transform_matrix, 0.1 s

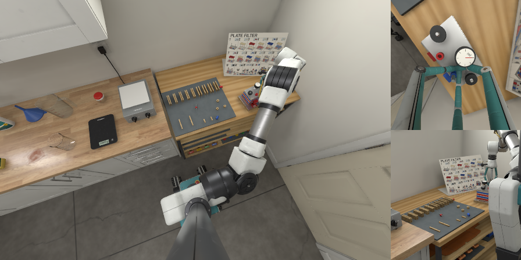R 490 -693 105, 1 0 -100, 52 -86 0, 0, tips 0 -7 194, 4 -1 194, 5 6 193. Base. Camera 66 -19 979, 34 -13 -93, -36 -93 0
matrix: 0.857 0.516 0.006 0.490 0.516 -0.857 0.001 -0.693 0.006 0.002 -1.000 0.105; gripper: 0.000; thumb: 0.000 -0.007 0.194; index: 0.004 -0.001 0.194; middle: 0.005 0.006 0.193
base: 0.000 0.000 0.000

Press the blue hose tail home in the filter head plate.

matrix: 0.857 0.515 -0.001 0.482 0.515 -0.857 0.003 -0.698 0.001 -0.003 -1.000 0.087; gripper: 0.024; thumb: 0.000 0.010 0.188; index: -0.020 -0.011 0.183; middle: 0.019 -0.011 0.183
base: 0.000 0.000 -0.001
